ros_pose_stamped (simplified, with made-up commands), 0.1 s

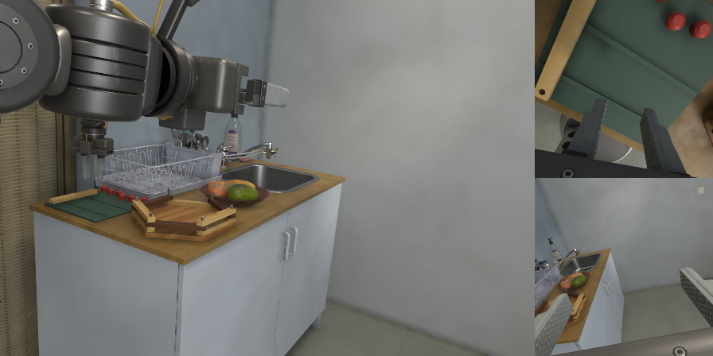R 588 -252 1287, 52 85 -8, 85 -52 0, 110. L 208 567 956, 0 0 -100, 95 -30 0, 36. Base. Camera 569 -764 1311, 13 96 -24, 99 -11 9
right_pose: {position: {x: 0.5884, y: -0.2521, z: 1.2872}, orientation: {x: -0.643, y: -0.358, z: -0.590, w: 0.332}}
right_gripper: {position: 0.1100}
left_pose: {position: {x: 0.2082, y: 0.5673, z: 0.9563}, orientation: {x: 0.805, y: 0.593, z: -0.001, w: 0.001}}
left_gripper: {position: 0.0357}
base: {forward: 0.0000, left: 0.0000, turn_left: 0.000}

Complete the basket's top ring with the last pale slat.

right_pose: {position: {x: 0.5886, y: -0.2520, z: 1.2873}, orientation: {x: -0.644, y: -0.358, z: -0.590, w: 0.331}}
left_pose: {position: {x: 0.1606, y: 0.6055, z: 0.9511}, orientation: {x: 0.861, y: 0.509, z: 0.001, w: -0.002}}
